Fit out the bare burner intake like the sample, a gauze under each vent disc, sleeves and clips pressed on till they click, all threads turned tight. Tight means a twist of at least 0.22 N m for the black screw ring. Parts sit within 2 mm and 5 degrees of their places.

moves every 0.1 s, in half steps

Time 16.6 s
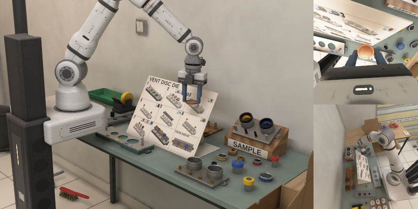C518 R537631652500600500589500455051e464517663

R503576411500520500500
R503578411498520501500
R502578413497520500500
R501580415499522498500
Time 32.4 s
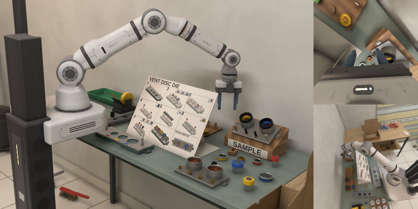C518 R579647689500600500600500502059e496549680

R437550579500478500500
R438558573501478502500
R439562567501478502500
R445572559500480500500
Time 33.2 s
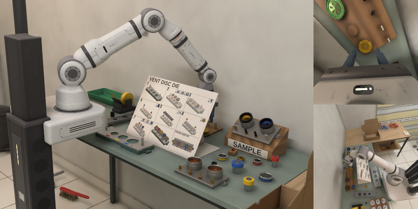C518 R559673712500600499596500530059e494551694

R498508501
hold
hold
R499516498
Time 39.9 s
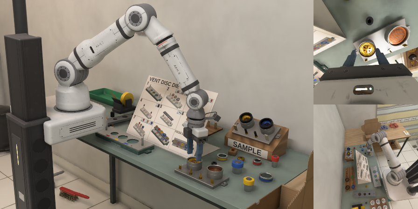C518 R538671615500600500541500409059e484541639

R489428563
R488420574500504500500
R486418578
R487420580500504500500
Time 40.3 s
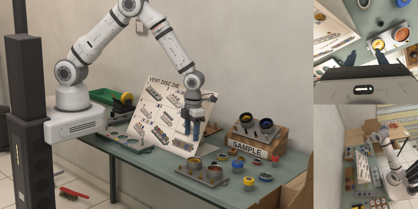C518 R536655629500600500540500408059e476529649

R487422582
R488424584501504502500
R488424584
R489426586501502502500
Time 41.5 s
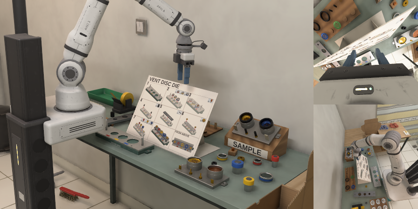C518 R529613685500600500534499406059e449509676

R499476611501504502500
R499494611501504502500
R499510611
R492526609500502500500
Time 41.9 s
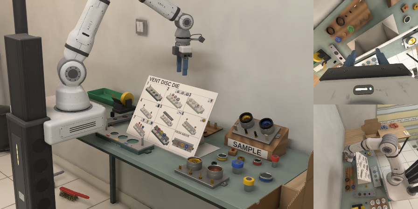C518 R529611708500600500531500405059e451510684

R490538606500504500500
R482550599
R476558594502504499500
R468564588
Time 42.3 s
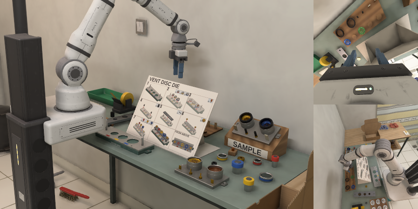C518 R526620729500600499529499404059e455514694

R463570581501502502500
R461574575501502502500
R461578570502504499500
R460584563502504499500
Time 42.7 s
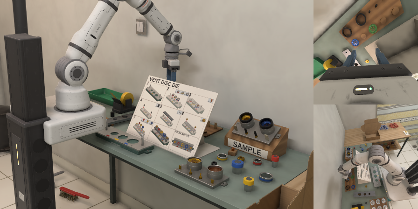C518 R518636746500600500527500404059e459520704

R460590555
R461594547500504500500
R464598539
R470602527
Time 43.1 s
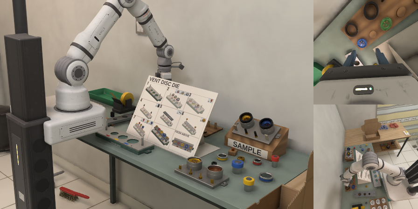C518 R510655756500600499524499403059e463528716

R478600518501502502500
R485582510
R493558503502502499500
R497528500502502499500
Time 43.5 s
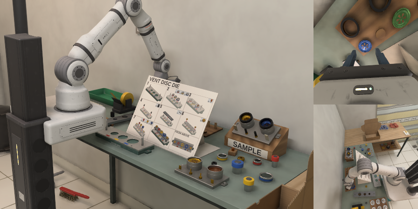C518 R507673759500600500523500403059e468538723

R500508500
hold
hold
R501518502
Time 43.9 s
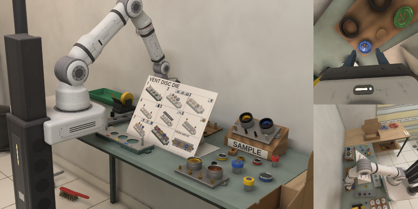C518 R507674759500600500523500403059e469539724

R503534503
R501542504
R500534503
R500520500
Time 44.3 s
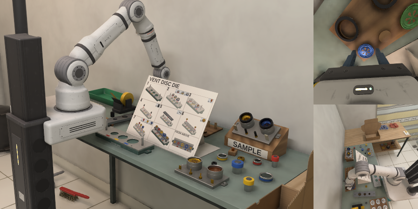C518 R507682759500600500523500403059e471544726

R500508500
hold
R499500498500500500487
hold
hold
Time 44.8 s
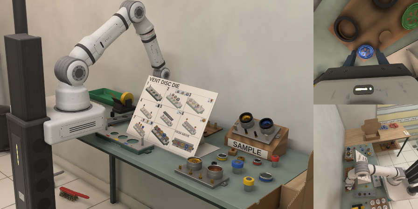C518 R507682759500600500523500403058e472545727

R500498500
hold
hold
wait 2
R500478500
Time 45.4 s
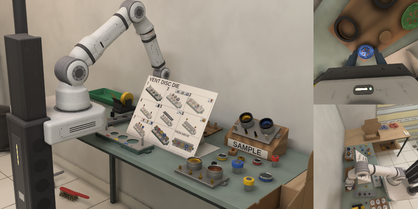C518 R507682759500600500523500403051e472545727

R500454500
R502422499500494500500
R503400495500488500500
R510386487500486500500
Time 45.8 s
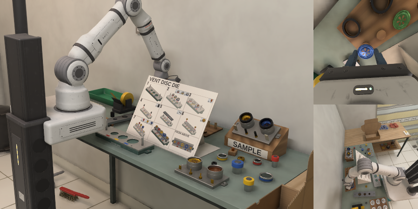C518 R508668759500600500527500404051e467535722

R514386479498486501500
R519388469498486501500
R524392463500486500500
R529398453500486500500
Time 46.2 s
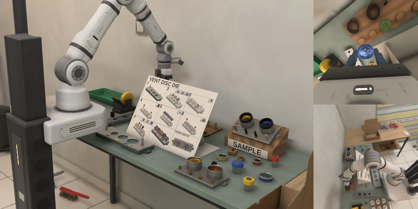C518 R511645753500600500536500407051e459523710

R535404444500486500500
R539412433500486500500
R542420425500486500500
R543428419498486501500
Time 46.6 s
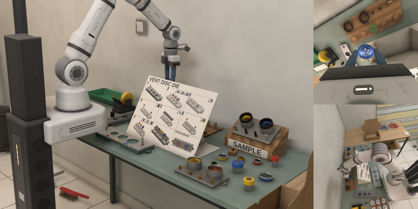C518 R519626740500600501546501411051e454515699

R544436414498484501500
R540444406499484498500
R537450399499486498500
R532462392500486500500
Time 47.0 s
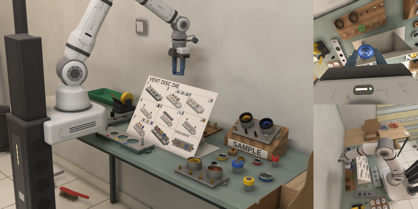C518 R527614720500600500555500416051e452512689

R528472391500486500500
R522484387500486500500
R517492384499486498500
R514502383497486500500
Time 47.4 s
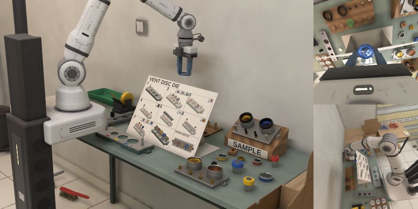C518 R532610697500600501563501423051e451510680

R515512385498486501500
R518526388500486500500
R520538391500486500500
R520546394499486498500
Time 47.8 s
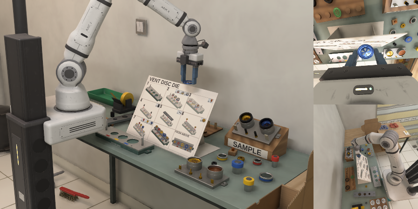C518 R535615674500600501571501430051e455511672

R523550397499486498500
R524554399499484498500
R525556400500484500500
R526558402500486500500
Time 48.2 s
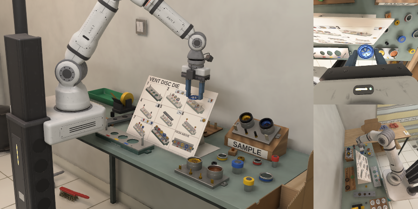C518 R540626653500600501578501438051e464517663

R526560402499486498500
R525562403499486498500
R525562403499486498500
R526562405499486498500
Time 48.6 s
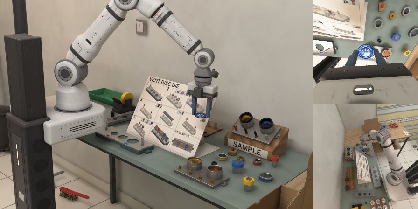C518 R546638632500600501584501446051e474526653

R526564405497486500500
R526566407498486501500
R524570409500486500500
R524572412500486497500
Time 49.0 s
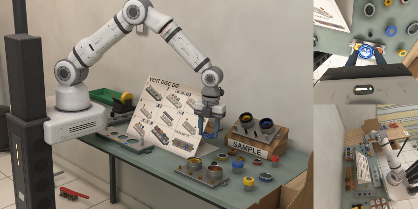C518 R551652613499600500589501455051e483539641

R522574416499486498500
R519578425499486498500
R518578439499488498500
R511564463499492498500
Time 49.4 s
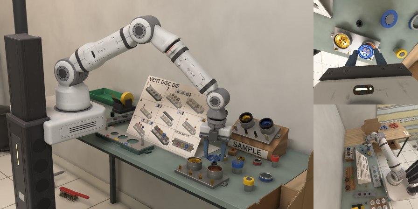C518 R555668597500600500593500464051e489554631

R504544486500496500500
R502520499500498500500
hold
R500498500
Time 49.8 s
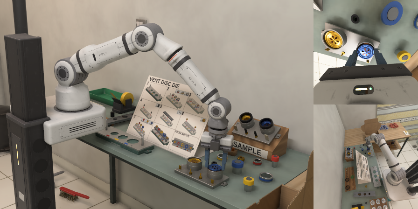C518 R556674595500600500594500466051e491559629

hold
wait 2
R500500500500500500510
R500500500500500500508
hold
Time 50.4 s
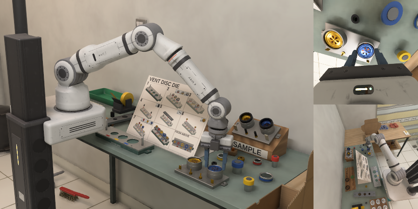C518 R556674595500600500594500466058e491559629

hold
hold
hold
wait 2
R502480506
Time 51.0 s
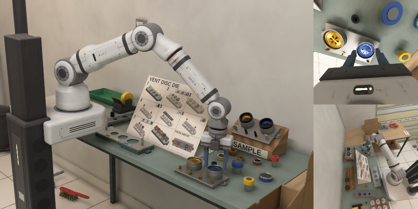C518 R556674595500600500594500466059e491559629

R507460512500502500465
R521438532500504500500
R533432553500506500500
R545430572500506500500
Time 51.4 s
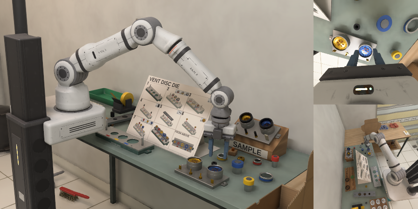C518 R560663601500600500593500464039e490553634

R548436582500506500500
R551444585500506500500
R552450587500508500500
R553454591500508500500
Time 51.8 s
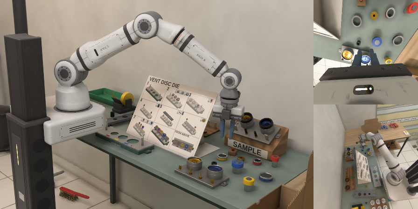C518 R570651619500600500591500459024e492549644

R553456591500506500500
R553458591500506500500
R551460592500506500500
R549464596500506500500
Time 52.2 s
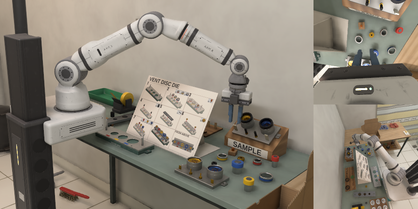C518 R581642638500600499589500455024e496551655

R545466600500508500500
R533474605503508500500
R518482609502506499500
R499496611500506500500
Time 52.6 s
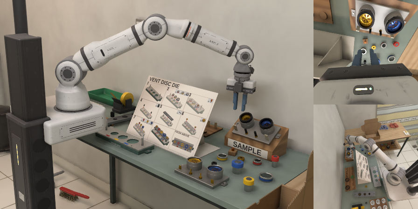C518 R588636659500600500587500450024e499554665

R487506611500506500500
R474520608500508500500
R466528604500506500500
R459534602500506500500
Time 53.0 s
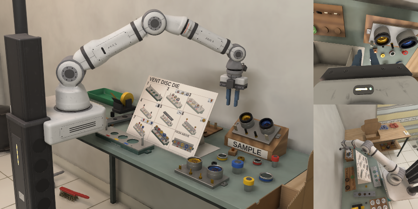C518 R583640682500600499584500446024e496550677

R458536598500506500500
R457540596501508502500
R454542596503508500500
R453544594502506499500
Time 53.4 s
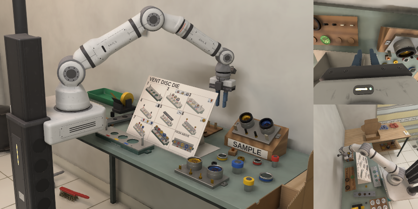C518 R574648702500600500581500442024e494547687

R452544593500506500500
R453544592500506500500
R453546592500506500500
R453548592500508500500
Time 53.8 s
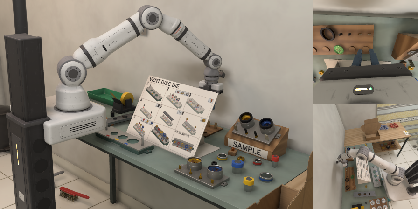C518 R565658721500600500579499438024e491548698

R452550590501508502500
R453552589501506502500
R456550582500506500500
R465542564
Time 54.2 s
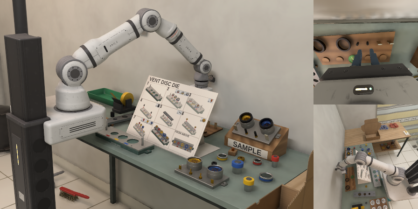C518 R555668740500600500575500434024e490552709

R475532543500504500500
R489518519
R497506505
hold
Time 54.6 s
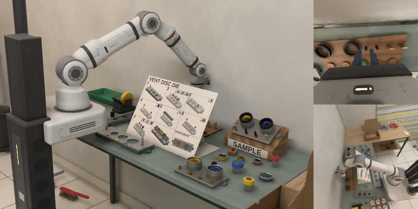C518 R552673746500600499574500433024e489555713

hold
R500516497
R499534496
R499542496
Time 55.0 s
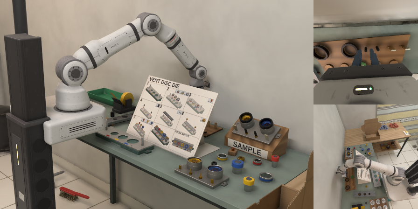C518 R552677745500600500574500433024e490557713

R500536500
R500522500
hold
hold
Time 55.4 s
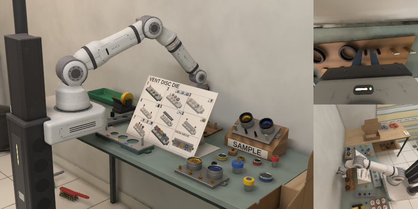C518 R552681745500600500574500433024e492560714

R499498498502500499476
hold
R500500500500500500500
R500500500
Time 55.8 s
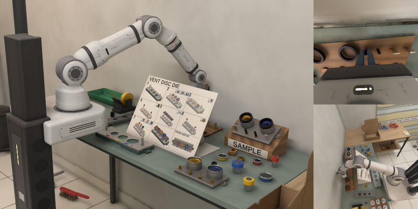C518 R552681745500600500574500433009e492560713

hold
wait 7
R498480501
R499456498
R506426488
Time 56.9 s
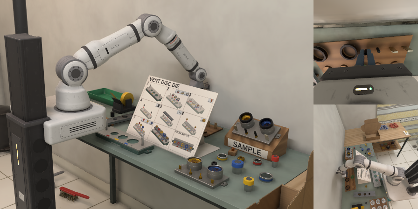C518 R552677745500600500574500433009e490557713

R513412472
R524414447
R531426424
R538438407
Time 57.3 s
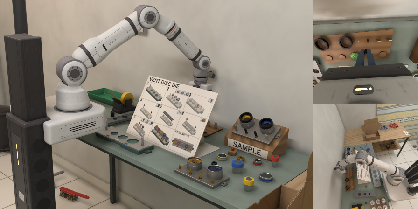C518 R556660735500600500574500433009e488547705

R540444403500502500500
R541450401
R541454401
R542458399
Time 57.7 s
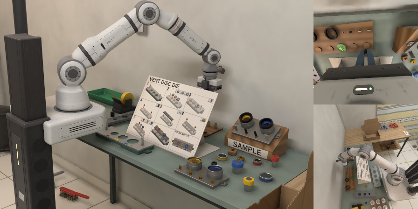C518 R565650715500600500574500432009e489542693

R541458398500502500500
R541460398
R540462396
R540464396
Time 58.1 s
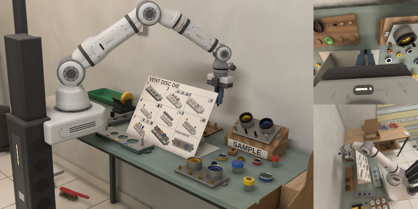C518 R573641693500600501573500432009e491542682

R538464395
R534466393498502501500
R530470391
R519478387
